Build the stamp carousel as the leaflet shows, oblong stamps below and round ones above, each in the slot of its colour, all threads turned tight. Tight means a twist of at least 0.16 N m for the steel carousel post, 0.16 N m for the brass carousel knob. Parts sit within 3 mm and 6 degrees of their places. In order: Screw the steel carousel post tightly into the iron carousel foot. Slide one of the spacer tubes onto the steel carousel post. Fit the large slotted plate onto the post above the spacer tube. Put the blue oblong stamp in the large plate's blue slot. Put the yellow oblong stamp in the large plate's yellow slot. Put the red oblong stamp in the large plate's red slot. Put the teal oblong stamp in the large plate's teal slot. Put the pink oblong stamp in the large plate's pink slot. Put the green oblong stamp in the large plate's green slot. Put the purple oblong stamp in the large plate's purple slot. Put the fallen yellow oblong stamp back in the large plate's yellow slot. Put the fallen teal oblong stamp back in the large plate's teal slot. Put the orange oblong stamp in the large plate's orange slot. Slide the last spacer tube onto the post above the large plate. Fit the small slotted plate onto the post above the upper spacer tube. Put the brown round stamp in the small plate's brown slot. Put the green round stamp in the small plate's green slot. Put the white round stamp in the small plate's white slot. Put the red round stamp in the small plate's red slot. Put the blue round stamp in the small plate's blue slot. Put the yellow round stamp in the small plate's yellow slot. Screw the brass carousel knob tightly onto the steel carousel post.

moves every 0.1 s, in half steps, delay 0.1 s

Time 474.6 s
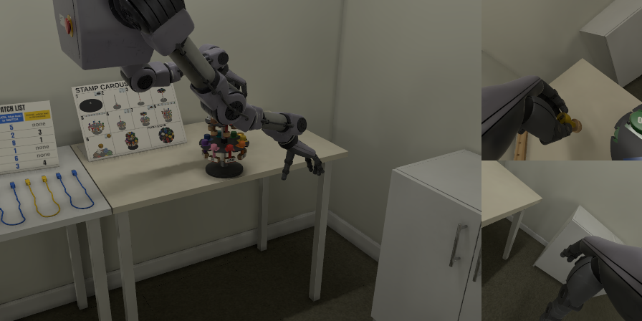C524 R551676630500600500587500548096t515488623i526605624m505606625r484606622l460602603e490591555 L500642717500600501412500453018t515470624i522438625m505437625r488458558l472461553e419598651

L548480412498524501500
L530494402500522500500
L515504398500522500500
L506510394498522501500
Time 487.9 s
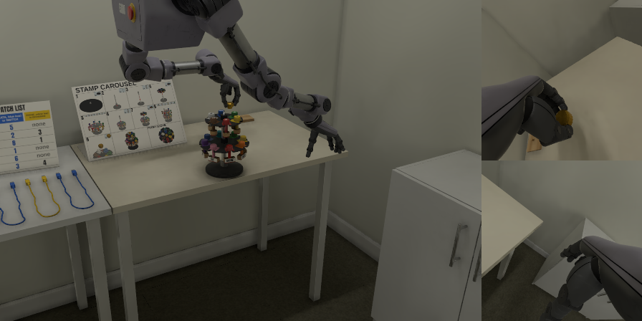C524 R577673674500600500587500548096t515488623i526605624m505606625r484606622l460602603e516589599 L492653754500600500422500437026t515474625i522433625m505433626r488458557l472460552e409599689

R500446500e489464498 L500446500e496454505
R498450501e493462497 L498452501e499456503
R498456501e500458500 L498458501e500458500
R500460500e503456501 L500460500e502458499
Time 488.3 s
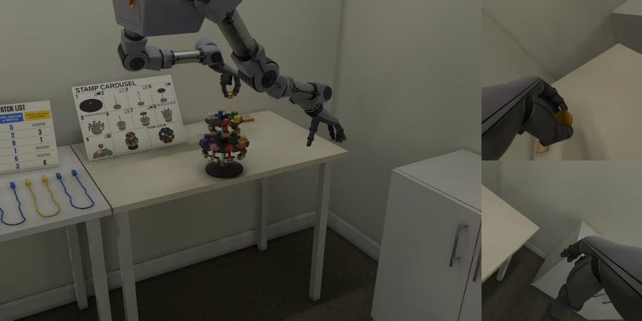C524 R576664674500600500587500548096t515488623i526605624m505606625r484606622l460602603e514581599 L492644755500600500422500437026t515474625i522433625m505433626r488458557l472460552e408589690

R500458500e502456499 L500456500e502458499
R500458500e503456501 L500458500e502458499
R500464500e508452502 L500464500e503460498
R502476499e515454505 L500476500e507468496
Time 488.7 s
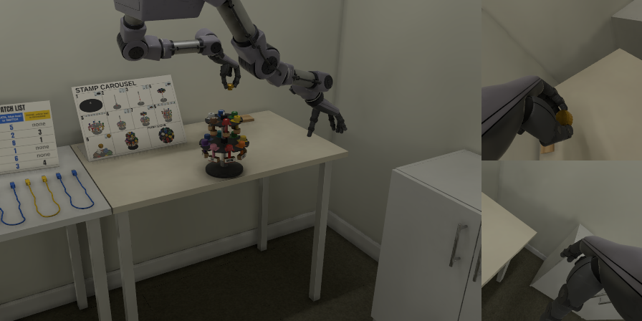C524 R576653674500600500587500549096t515488623i526605624m505606625r484606622l460602603e514572599 L492634755500600500422500437026t515474625i522433625m505433626r488458557l472460552e408580689

hold
hold
hold
hold
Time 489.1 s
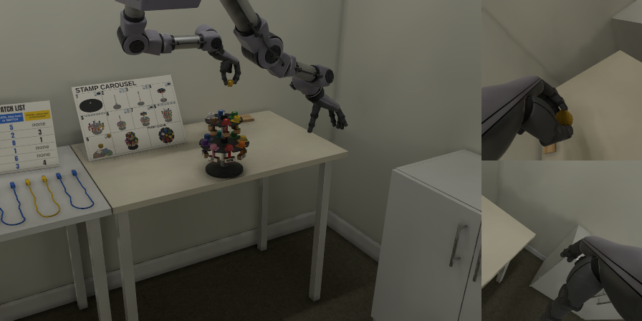C524 R576651674500600500587500549096t515488623i526605624m505606625r484606622l460602603e516566599 L492631755500600500422500437026t515474625i522433625m505433626r488458557l472460552e409576689

hold
B499499500
B495493500
B488482500
B481471500
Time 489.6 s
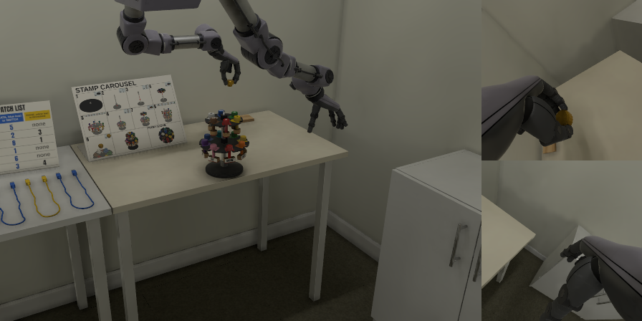C524 R576650674500600500587500548096t515488623i526605624m505606625r484606622l460602603e516566598 L492631754500600500422500437026t515473625i522433625m505433626r488458557l472460552e409576688

B475462500
B470455499
B466450499
B465447500
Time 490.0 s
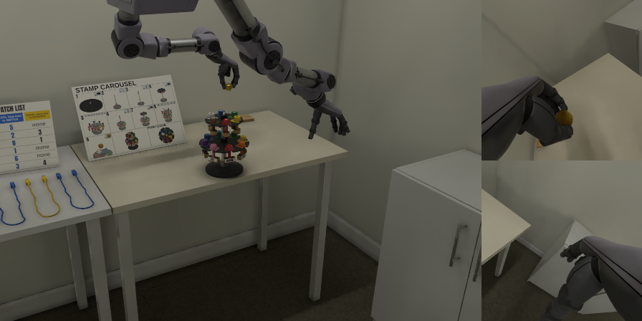C524 R575650655500600500588500548096t515488623i526605624m505606625r484606622l460602603e514566580 L490631736500600500422500437026t515474625i522433625m505433626r488458557l472460552e408576670

B465446500
B467450500
R500498504 B470454499
B474461500
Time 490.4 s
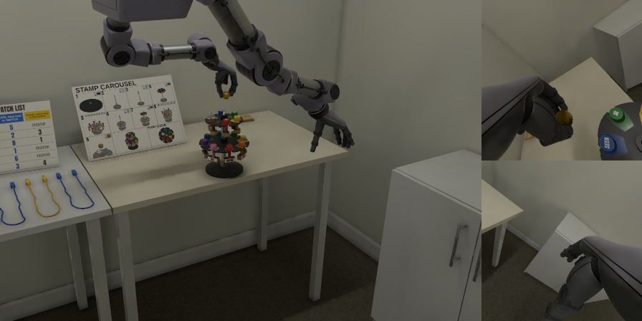C524 R573651628500600500588500548096t515488623i526605624m505606625r484606622l460602603e512566553 L488631708500600500422500437026t515474625i522433625m505433626r488458557l472460552e405576642

B480470500
B487481500
B494491500
hold
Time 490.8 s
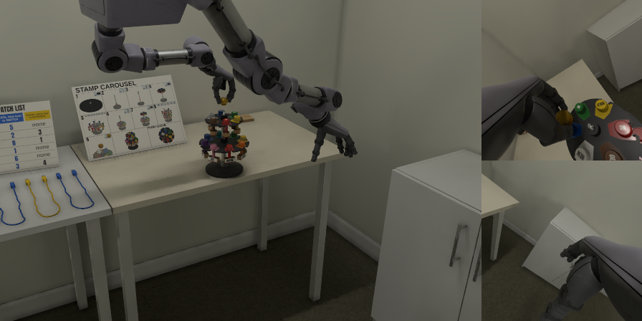C524 R571651611500600500588500548096t515488623i526605624m505606625r484606622l460602603e511566536 L487631691500600500422500437026t515474625i522433625m505433626r488458557l472460552e404576626

hold
hold
hold
hold
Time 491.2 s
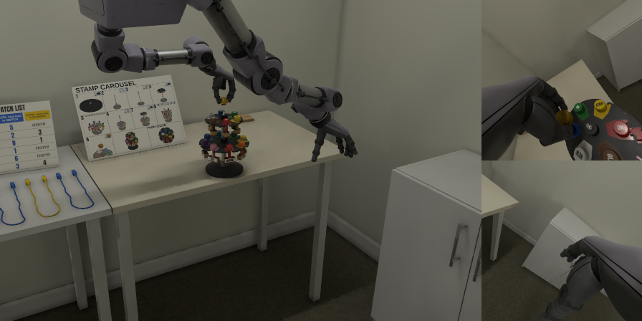C524 R571650611500600500588500548096t515488623i526605624m505606625r484606622l460602603e511566536 L487631691500600500422500437026t515474625i522433625m505433626r488458557l472460552e404576626

hold
L503502475499500503500
L503506453497500507500
L503512453497500507500
L502512473
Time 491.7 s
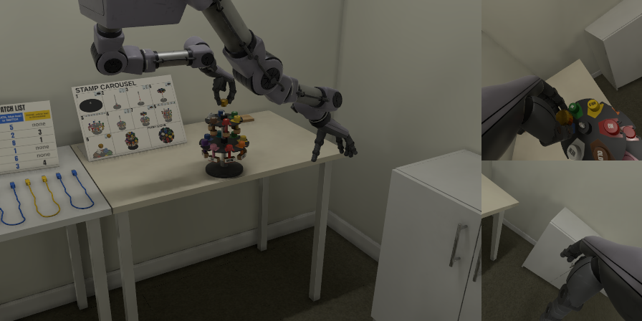C524 R571650611500600500588500548096t515488623i526605624m505606625r484606622l460602603e511566536 L487631686498600499422498437026t515474625i522433625m505433626r488458557l472460552e404578622

L502512489
L502514496
L500512500
L500512500
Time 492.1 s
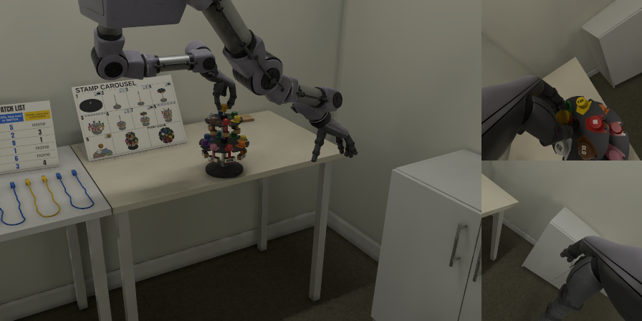C524 R571650611500600500588500548096t515488623i526605624m505606625r484606622l460602603e511566536 L487634682497600499422497437026t515474625i522433625m505433626r488458557l472460552e406579619

hold
L500502500t499492498m500505499
hold
hold
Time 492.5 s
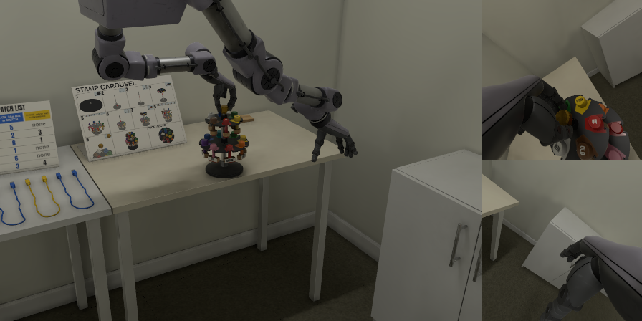C524 R571650611500600500588500548096t515488623i526605624m505606625r484606622l460602603e511566536 L487636683497600499422497437026t515473624i522433625m505433626r488458557l472460552e406580618

L499500498501522502500t500488497i500505499m500507498
L497502499501548502500t501487497r500499499
L498502501498578501500
L497500499498598501500
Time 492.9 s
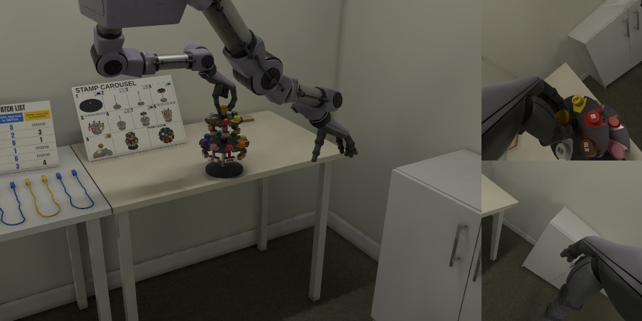C524 R571650611500600500588500548096t515488623i526605624m505606625r484606622l460602603e511566536 L487636682496600500409497458025t515473624i522433625m505433626r488457557l472460552e404578621

L497500502498608501500
L498500501498610501500i500505499l500499499
L498500501497612499500t500488497
L498500501497612499500
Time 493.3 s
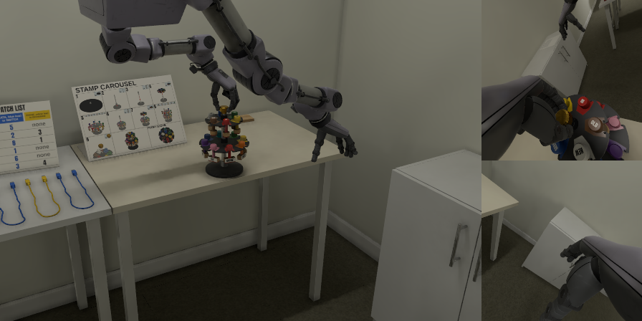C524 R571650611500600500588500548096t515488623i526605624m505606625r484606622l460602603e511566536 L487636683496600503406495534025t515473624i522433625m505433626r488457556l472460551e408571636

L498500501500610500500
L501500502500610500500
L501500502498614501500
L501498502499610503500
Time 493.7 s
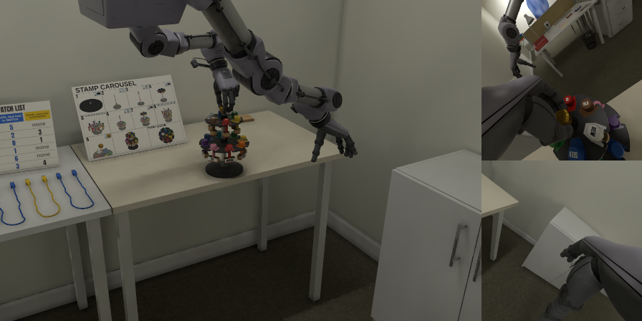C524 R571650611500600500588500548096t515488623i526605624m505606625r484606622l460602603e511566536 L487636683501600505460496592025t515473624i522433625m505433626r488457556l472459551e431568642

L502498499499590503500
L502498499499566503500t499491498i500504499m500506498
L502498499499536503500t500497500i500501500m500502500
Lt500500499i500499500m500499500
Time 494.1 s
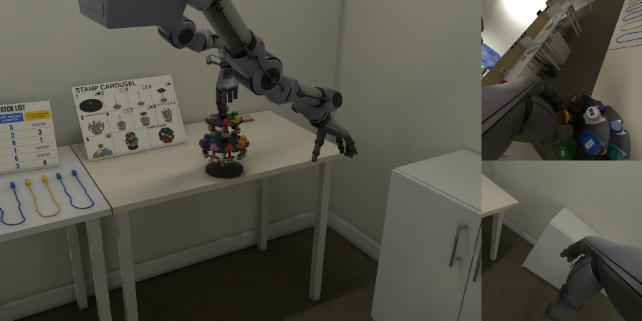C524 R571650611500600500588500548096t515488623i526605624m505606625r484606622l460602603e511566536 L487636683503600503517497599025t515473624i522433625m505433626r488457556l472459551e453561642

Lt500500499
Lt500500499i500499500m500499500
Lt500501500i500499500m500499500
Lt500502500i500497500m500497500
Lt499505500i500495500m500495499r500501503l500501502
